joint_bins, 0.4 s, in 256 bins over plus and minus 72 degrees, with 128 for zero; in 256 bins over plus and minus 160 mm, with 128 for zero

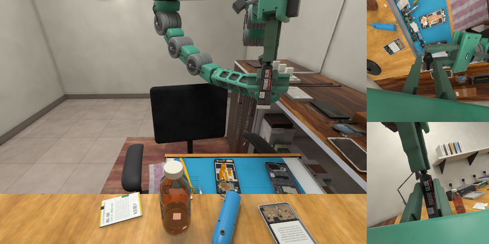R joints -41 47 9 36 37 78 86, 686 109 1116, 82 -34 47, -34 -94 -9, 24. L joints -12 73 33 12 121 141 -165, 674 113 1141, 15 3 -99, -86 50 -12, 26. Torso joints 223. Base. Camera 1157 -54 1243, -87 -8 -49, -8 100 -2

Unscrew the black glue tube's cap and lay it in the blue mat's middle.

128 128 128 128 128 128 128 48 128 127 128 128 129 127 128 0 128 128 128 128
